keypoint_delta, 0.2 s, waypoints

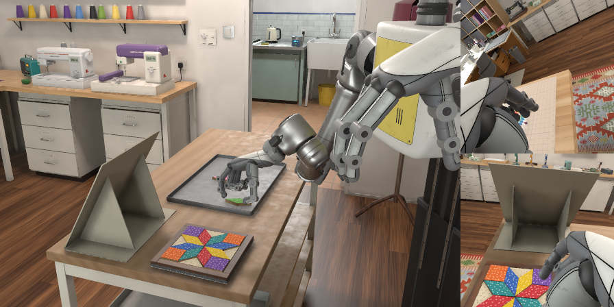R 7 499 1013, -28 88 -39, -83 -1 56, 31, tips 14 18 122, 16 83 124, 6 47 80, -11 43 71. L 179 170 441, 0 100 0, 99 0 14, 104, tips 9 10 133, 25 -112 135, 7 -113 135, -11 -113 131. Base. Camera 651, 0 35 94, 100 0 0

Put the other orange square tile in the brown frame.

R536490509498500501499501504t500500500i500499500m500500500r500500500 L500500500500500500500500500 B500500500
